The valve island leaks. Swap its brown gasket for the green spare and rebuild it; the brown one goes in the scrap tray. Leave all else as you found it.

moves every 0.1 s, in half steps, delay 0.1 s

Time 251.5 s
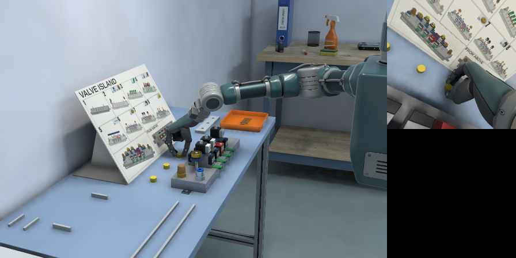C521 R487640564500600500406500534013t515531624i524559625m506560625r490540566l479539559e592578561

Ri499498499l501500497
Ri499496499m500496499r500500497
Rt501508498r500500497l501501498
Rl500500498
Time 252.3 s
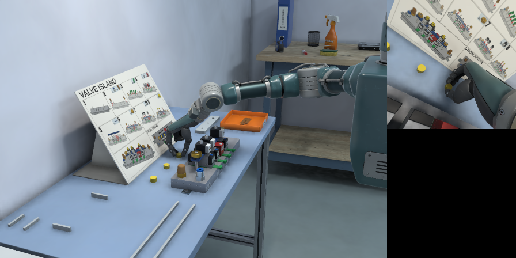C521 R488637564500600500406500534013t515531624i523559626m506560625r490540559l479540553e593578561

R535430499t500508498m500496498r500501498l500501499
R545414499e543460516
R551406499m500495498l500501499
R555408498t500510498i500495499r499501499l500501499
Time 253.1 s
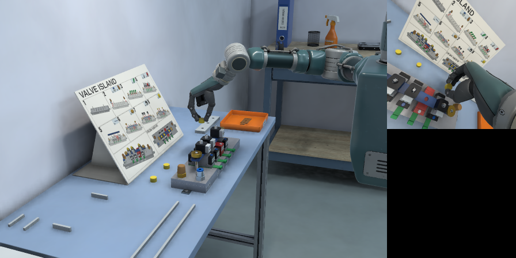C521 R511608565499600500406499534012t515532624i524559625m506559625r490543556l478542551e615565566

R556514500
R531516498
R512512497
hold
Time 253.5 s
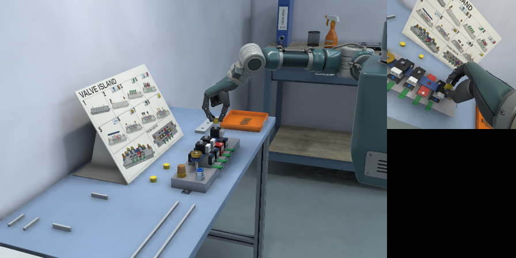C521 R517610565500600500406500534012t515532624i524559625m506559625r490543556l478542551e623565565

hold
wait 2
R498504499
R496512499
R498516499
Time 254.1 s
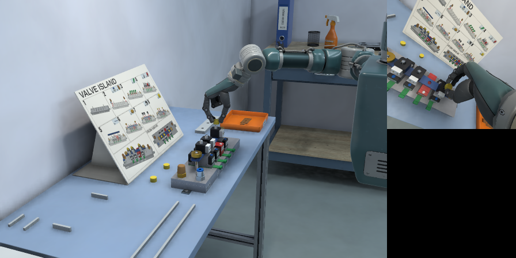C521 R517611565500600500406500534012t515532624i524559625m506559625r490543556l478542551e622565565

R500512498
R501512498
R500512498
hold
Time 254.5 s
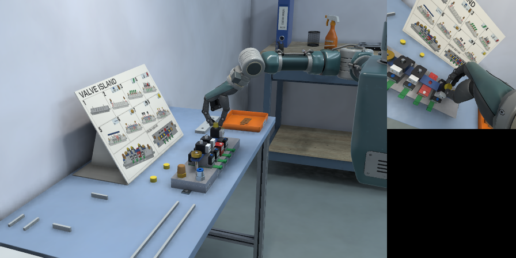C521 R517614565500600500406500534012t515531624i524558625m506559624r490543556l478542551e622566565

hold
R502498500
R502494501
R500492502t499512497i499496499
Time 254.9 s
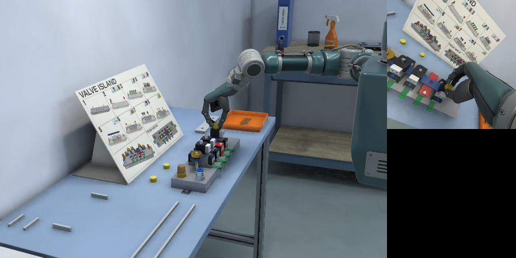C521 R517614565500600500406500534012t516531624i524558625m506559624r490543556l478542551e622566565

R498494500
R498496499
R497496497
R499496496
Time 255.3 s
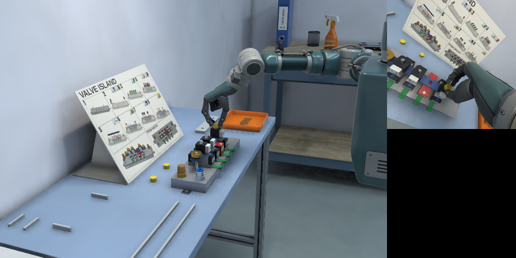C521 R516613565500600500406500534012t514531624i524558625m506558624r490543556l478542551e622566565

R501496496
R503498497
R503498497
R504498499
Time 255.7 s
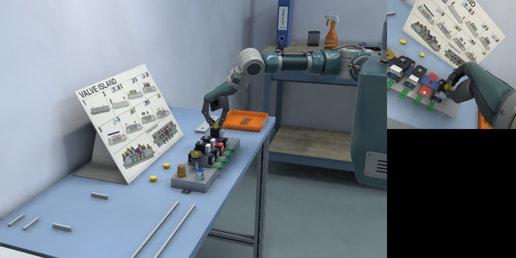C521 R517613565500600500406500534012t514531624i524558625m506559624r490543556l478542551e622566565

hold
R500498500
hold
hold
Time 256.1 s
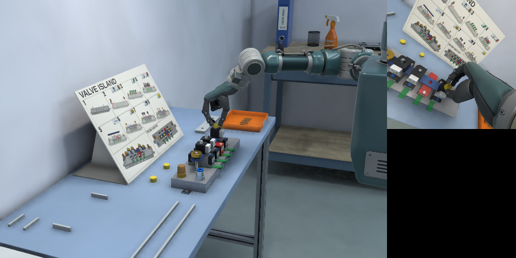C521 R517613565500600500406500534012t514532624i524559625m506559624r490543556l478542551e623566565

R500500498
R500504498
R500508498
R500508498
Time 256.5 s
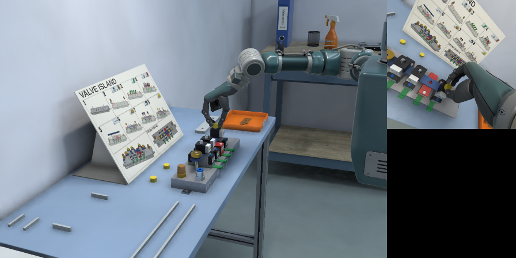C521 R517614565500600500406500534012t514531624i524559625m506559624r490543556l478542551e622566565

hold
hold
R502498501
R503494503
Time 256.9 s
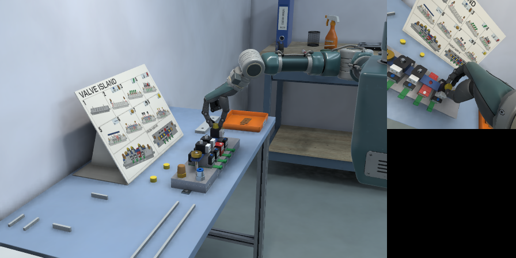C521 R517614565500600500406500534012t515531624i524559625m506559624r490543556l478542551e622566565

R500494502
R496496501t501512496i499495498m500496499
R495496497
R497498495
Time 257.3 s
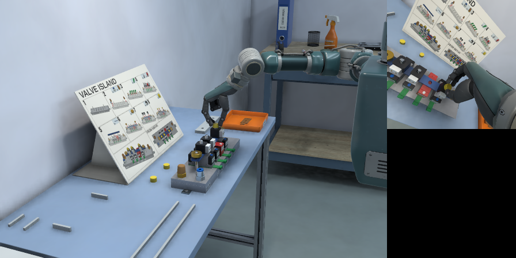C521 R516613565500600500406500534012t515531624i524558625m506558625r490543556l478542551e622566565

R500498494
R502498493
R504498493
R505498495
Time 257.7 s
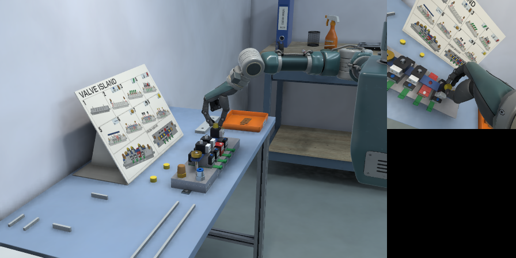C521 R517613565500600500406500534012t514532624i524558625m506559625r490543556l478542551e622566565

R506498499
R504496501
R502498501
R499498502
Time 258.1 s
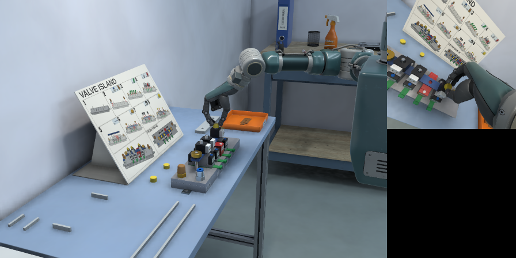C521 R517613565500600500406500534012t515532624i524559625m506560625r490543556l478542551e623566565

R498500499
hold
R499504496
R499508496
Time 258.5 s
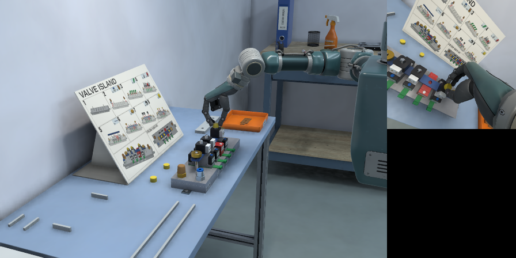C521 R517613565500600500406500534012t515532624i524559625m506559625r490543556l478542551e622566565

hold
hold
hold
R502496500
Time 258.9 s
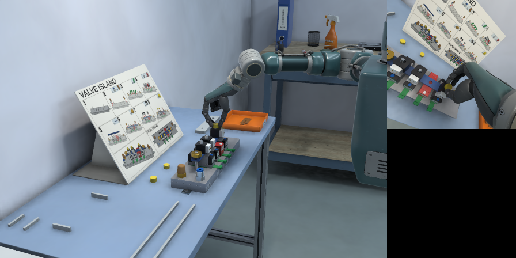C521 R517614565500600500406500534012t515532624i524559625m506559625r490543556l478542551e622566565

R502488500
R501482498
R499482496
R501488496t501511497m500494497
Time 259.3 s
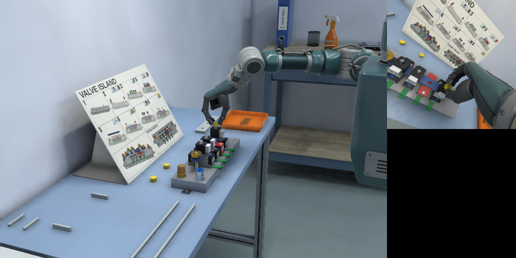C521 R516611565500600500406500534012t515532624i524559625m506559625r490543556l478542551e622566565

hold
hold
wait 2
R502502500
R502508500
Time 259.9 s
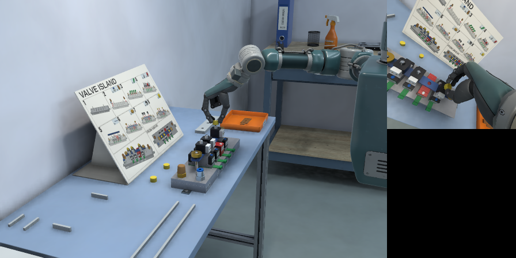C521 R516611565500600500406500534012t515532624i524559625m506559625r490543556l478542551e622566565

R502512500
R501512498
R501510498e500496500
R501508498
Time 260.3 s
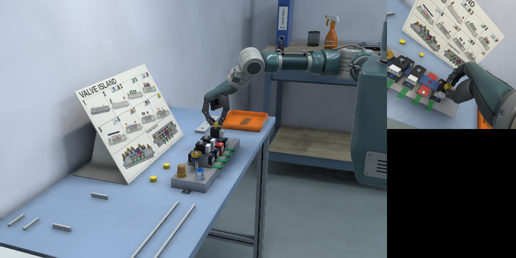C521 R517613565500600500406500534011t515532624i524559625m506558624r490543556l478542551e623566565

hold
Rm500496499
hold
hold
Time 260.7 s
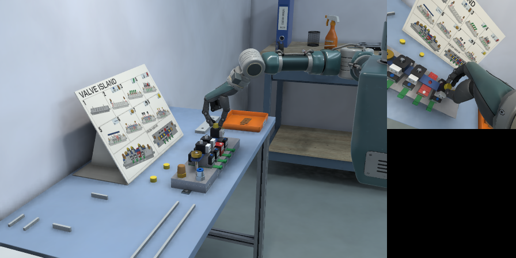C521 R517614565499600500406500534011t515532624i524559625m506558624r490543556l478542551e623565565

R502500500
R502494501
R500494500
hold
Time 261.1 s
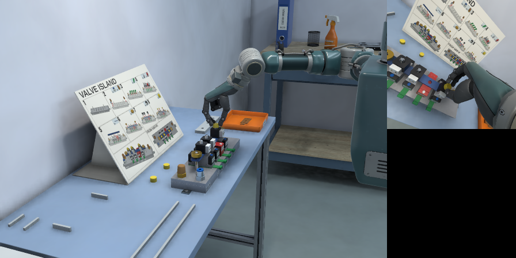C521 R517613566500600500406500534011t515532624i524559625m506558624r490543556l478542551e623565565

R498496499
R497496497
R499496496
R501498496
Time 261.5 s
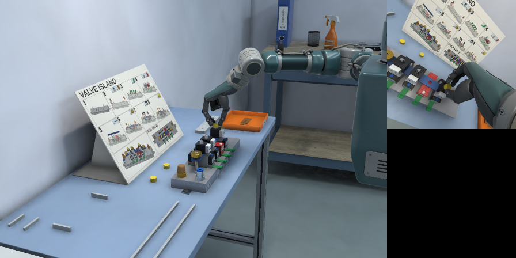C521 R517613565500600500406500534011t515532624i524559625m506558624r490543556l478542551e622565565

R503498495
R503498497
hold
R504498499
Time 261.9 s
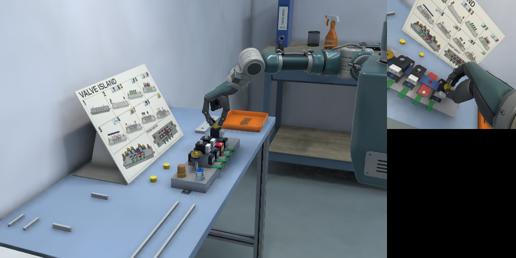C521 R517613565500600500406500534011t515532624i524559625m506558624r490543556l478542551e623565565

R502498500
R500498500
hold
R500500498
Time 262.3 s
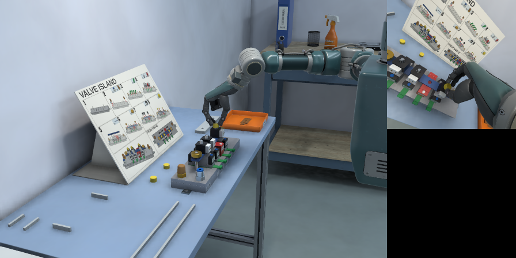C521 R517613566500600500406500534011t515532624i524559625m506558624r490543556l478542551e623565565

R500504498i498493498
R500508498
R501508498
hold
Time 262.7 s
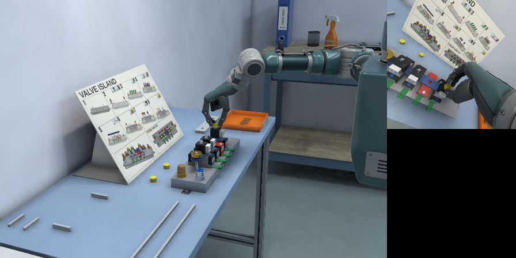C521 R517613565499600500406499534011t515532624i524559625m506558624r490543556l478542551e623565565

hold
R502500501
R503496503
R500496502
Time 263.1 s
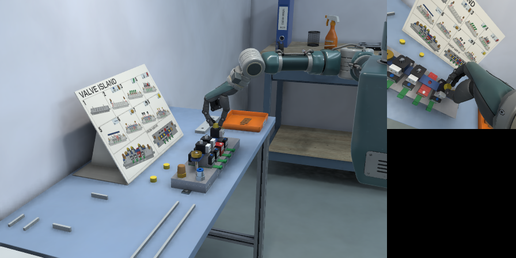C521 R517613566500600500406500534011t516532624i524559626m506558624r490543556l478542551e623565565

R498496500
R497498497t499511497m500498499
R497498495
R500498494
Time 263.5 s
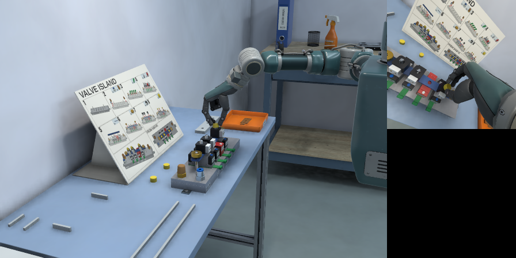C521 R516613565500600500406500534011t514531624i523558625m506557624r490543556l478542551e622565565

R502498493
R505498495
R507498496
R506498499
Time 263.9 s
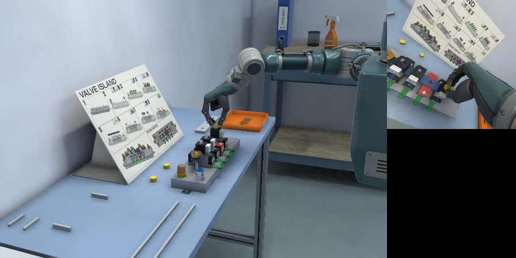C521 R517613565500600500406500534011t514532624i523559626m506559624r490543556l478542551e623565565

R504498501
R503500503
R501500504
R500500500
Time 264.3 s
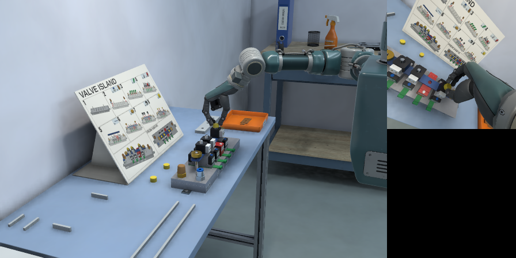C521 R517613566500600500406500534011t514533624i524559626m506559624r490543556l478542551e623565565

R500500498
R500506498
R500510498
hold
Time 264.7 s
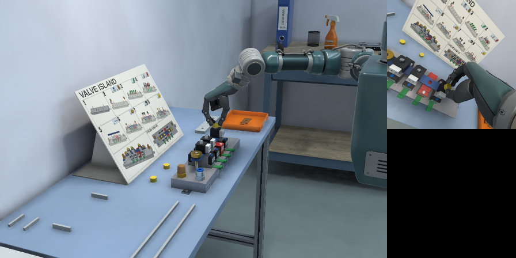C521 R517613565499600500406499534011t514532624i523559626m506558624r490543556l478542551e623565565

hold
R502500500
R502490500
R502486500
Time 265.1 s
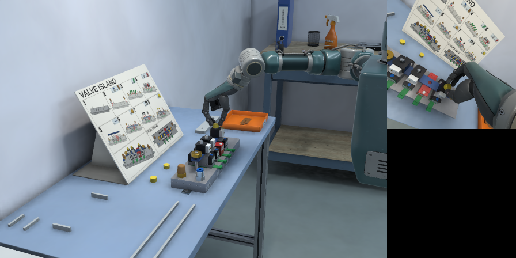C521 R517613565500600500406500534011t514532624i523559626m506558624r490543556l478542551e623565565

R501482498t502511497
Rt503508498m500497499
Rt503506498i499495498m500498499
hold
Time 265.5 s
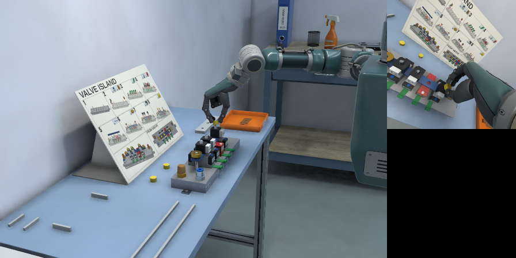C521 R517611566500600500406500534011t514532624i523559625m506558624r490543556l478542551e623565565

hold
R501498498t502507499
hold
hold
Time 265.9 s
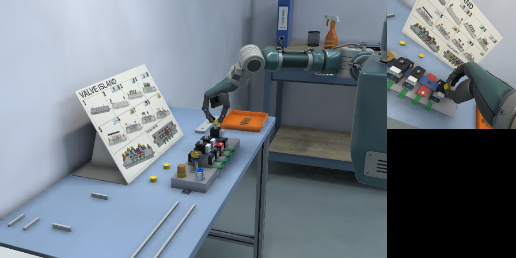C521 R517611566500600500406500534011t515532624i523559625m506558624r490543556l478542551e623565565

hold
R500504498
R500508498
R501512498
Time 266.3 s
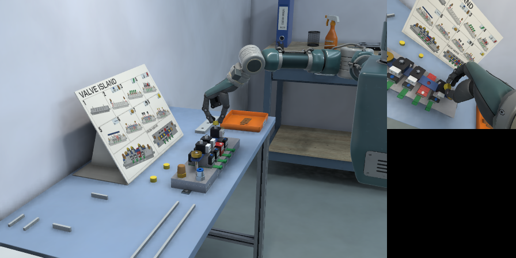C521 R517611566500600500406500534011t515532624i523559625m506558624r490543556l478542551e622565565

R501512496
R501510496
R501510496
Rt502509497i499494498m500498500
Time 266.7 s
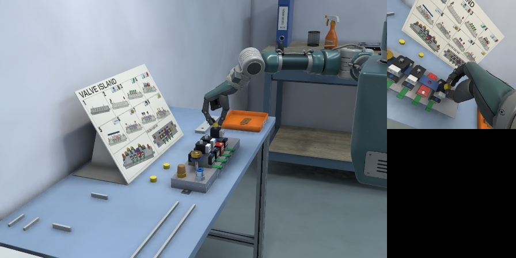C521 R517613566499600500406499534011t515532624i523559625m506558624r490543556l478542551e623566565

R501510498t502510497i499493498m500497500
Rt502511497
hold
hold
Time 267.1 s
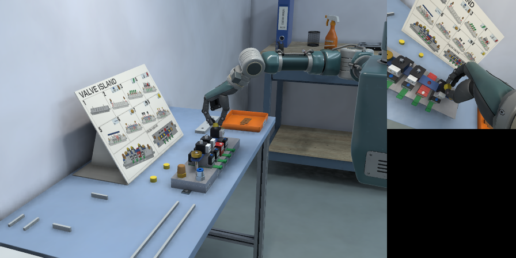C521 R516613566499600500406499534011t515532624i524559625m506558624r490543556l478542551e623566565

R503504497
R504500499
R501500498
R500500498
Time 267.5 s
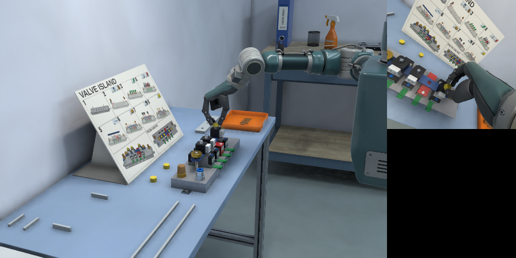C521 R517613566500600500406500534011t515532624i524559625m506558625r490543556l478542551e623566565

R499500496
hold
R500500494
R502500493
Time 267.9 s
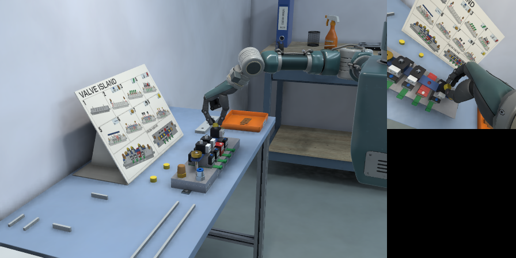C521 R516613566500600500406500534011t514533624i524559625m506558625r490543556l478542551e622566565

hold
R505500495
R505500497
R504502499
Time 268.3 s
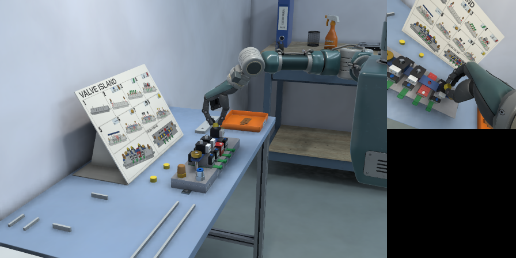C521 R517613566500600500406500534010t514533624i524559626m506559625r490543556l478542551e623565565

R502502500t503509497i498492497m500495498
hold
R500502498
hold
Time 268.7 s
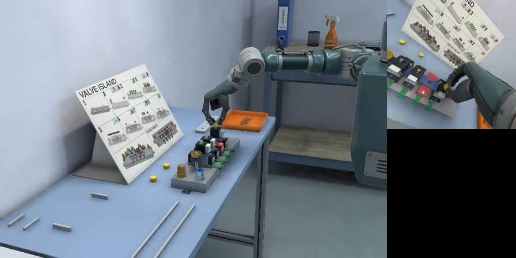C521 R516613566500600500406500534011t515533624i523559625m506558625r490543556l478542551e623566565

R501506496
R501510496
hold
R503510497
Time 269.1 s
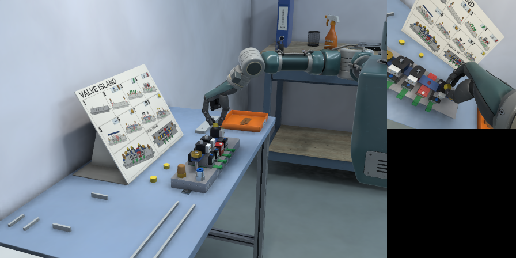C521 R516613566499600500406499534011t515532624i523559625m506558624r490543556l478542551e622566565

hold
hold
R504504499
R504500501
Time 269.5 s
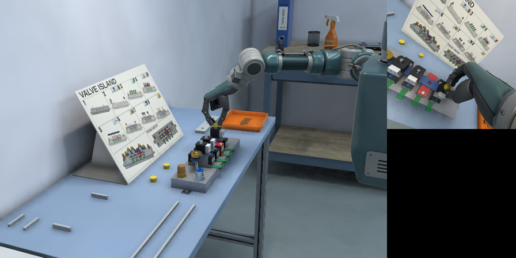C521 R517613566499600500406499534011t515532624i523559625m506558624r490543556l478542551e623566565

R500498500
R498500499
R497500497
R499500494t501511497i499494498m500498499
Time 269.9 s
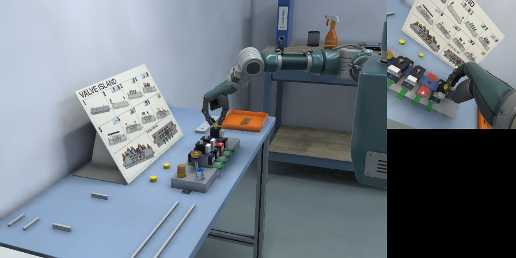C521 R516613566500600500406500534011t515532624i523559625m506557625r490543556l478542551e622566565

R500500492
R502500491
R506500492
R507500496t502507498
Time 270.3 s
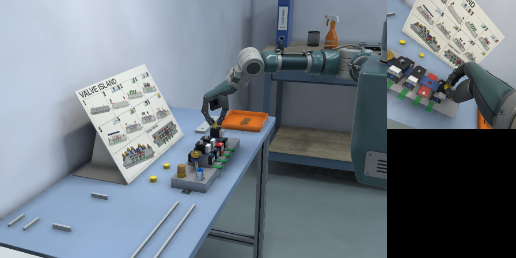C521 R516613565500600500406500534010t515534624i523559625m506560625r490543556l478542551e622566565

R508500498t502504499i499496498r500500501l501499501
R506500500r500499502l501499502
R503502503r500499502
R499502504t500505499i500497500m500497499r500499502
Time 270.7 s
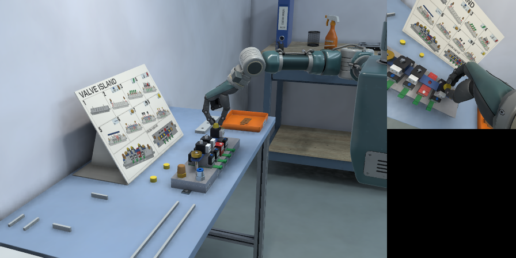C521 R517612565499600500406500534010t516533624i523558624m506558625r490542558l479541553e623566565

R498502500l500500501
R500504498
R500508498
R500512498
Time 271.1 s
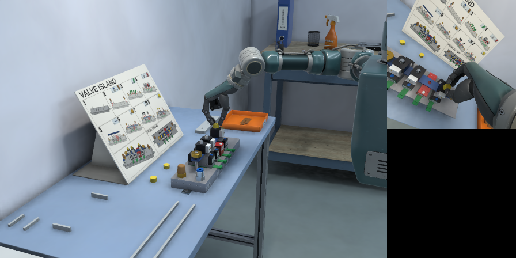C521 R517613565499600500406499534010t516532624i523557625m507558624r490542559l478541554e623566565

hold
R502510500t499507498m500499499
hold
hold
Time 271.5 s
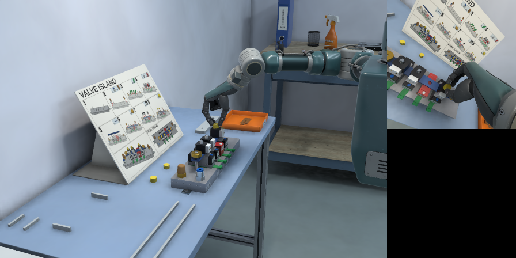C521 R516613565499600500406499534010t516532624i523557625m507558624r490542559l478541554e622566565

R502500500
R502492500
R502488500
R502484500
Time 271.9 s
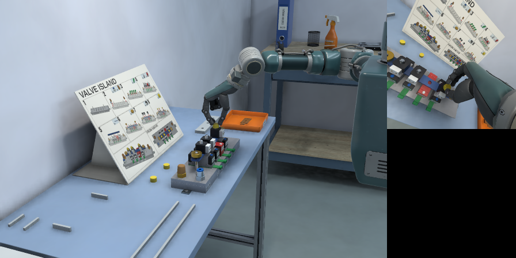C521 R517612566500600500406500534005t515536623i523556625m507557624r490542559l478541554e622566565

hold
R501492496t500503499i500499499m500498500
Rt500496502i501500501m500501502r500499507l501498506
Rt500499502i501498501m500498502
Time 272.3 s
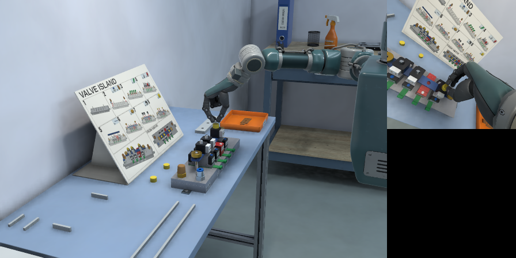C521 R517610566500600500406500534002t515538623i523555624m507556624r490541561l479540555e623565565

Rm500497501
Rt500504500i500495500m500495500
Rt500505500m500495500
hold
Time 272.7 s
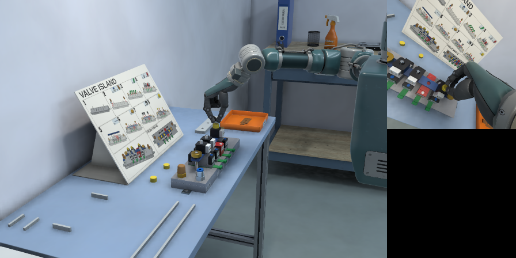C521 R517610566500600500406500534000t515539624i524551626m507552625r490541566l479539560e622565565

Rt500504500
Rt500504499i499497499m499497499
R501496498t500502499i499499500m500499499
R501494498t500494500i501507501m500507500
R501494498t500487500i501512500m500515500
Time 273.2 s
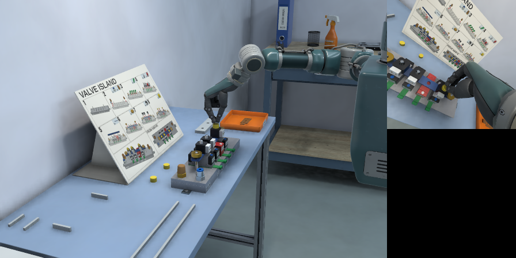C521 R517610566500600500406500534000t515541624i524551626m506551625r490541566l479539560e623565565

Rt500485500i501518501m500517500
R491498498i499513499
R476498502
R469498506
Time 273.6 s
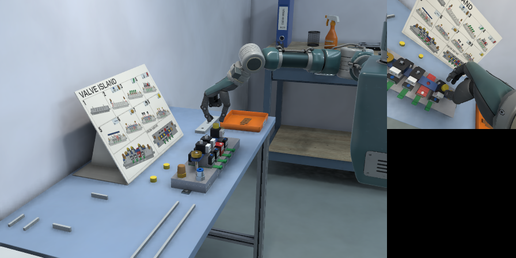C521 R515610566500600500406500534027t515526624i524568625m507568625r490541566l479539560e620566565

R473500507t500499500
R485504504
R494508500
R501512498
